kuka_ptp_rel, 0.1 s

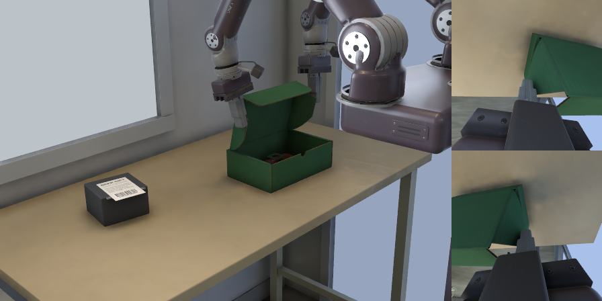R joints -1 45 3 103 14 37 -10, 447 -153 963, -14 14 -98, -3 -99 -14, 0. L joints -2 40 17 91 12 41 -11, 458 146 963, -14 -14 -98, -4 -99 14, 0. Torso joints 789. Base. Camera -543 1196 1426, 67 -66 -35, -71 -70 -3

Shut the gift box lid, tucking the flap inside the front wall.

R: PTP_REL {A1 -0.84, A2 0.80, A3 -0.21, A4 -0.96, A5 0.12, A6 1.62, A7 0.68}
L: PTP_REL {A1 -0.92, A2 0.98, A3 -0.38, A4 -0.96, A5 -0.22, A6 1.68, A7 1.10}
